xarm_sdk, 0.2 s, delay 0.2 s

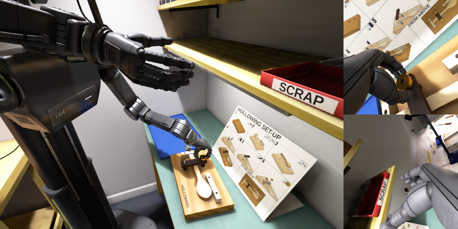R 515 -82 646, 74 65 -16, 59 -75 -30, 81, tips 13 -10 103, 18 89 104, 3 90 105, -11 90 102, -24 88 86. L 492 251 102, -1 0 -100, -83 -56 1, 32, tips 12 -18 104, 20 -62 106, 5 -62 105, -8 -33 52, -18 -33 46. Base. Camera 619 -371 703, -34 80 -49, 93 35 -8
right.set_servo_cartesian([515.3, -81.8, 645.6, -118.3, -70.3, -22.0])
right.set_gripper_position(850)
right.move_thumb(12.5, -10.4, 103.3)
right.move_index(17.8, 89.0, 104.3)
right.move_middle(3.3, 89.6, 105.3)
right.move_ring(-10.6, 89.9, 102.2)
right.move_little(-23.6, 87.9, 85.8)
left.set_servo_cartesian([491.7, 251.2, 101.7, 179.6, 0.1, -56.0])
left.set_gripper_position(334)
left.move_thumb(12.2, -17.5, 104.4)
left.move_index(19.6, -61.7, 105.5)
left.move_middle(5.2, -62.0, 105.1)
left.move_ring(-8.1, -33.2, 51.7)
left.move_little(-18.4, -33.5, 46.5)
base.move(0.0, 0.0, 0.0)

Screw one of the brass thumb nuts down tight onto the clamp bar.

right.set_servo_cartesian([515.0, -80.4, 645.6, -118.3, -70.4, -21.9])
left.set_servo_cartesian([491.6, 252.7, 102.6, 180.3, 0.3, -52.5])
left.set_gripper_position(339)
left.move_thumb(12.4, -17.7, 104.4)
left.move_index(19.1, -62.3, 105.6)
left.move_middle(5.2, -61.8, 105.1)
left.move_ring(-8.1, -34.1, 55.8)
left.move_little(-17.5, -33.3, 50.0)
base.move(-0.1, -0.1, 0.0)
